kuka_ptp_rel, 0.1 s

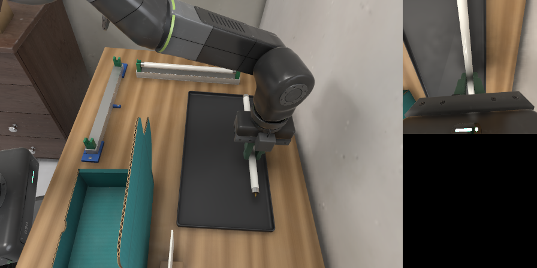R joints -1 53 59 0 68 -73, 693 -56 63, 0 0 -100, 96 -28 0, 15. Torso joints 394. Camera 462 -330 567, 20 56 -80, 97 -25 7

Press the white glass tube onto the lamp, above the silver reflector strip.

PTP_REL {A1 -1.47, A2 -2.17, A3 3.52, A4 0.01, A5 -1.34, A6 1.47}
GRIP(6.7)
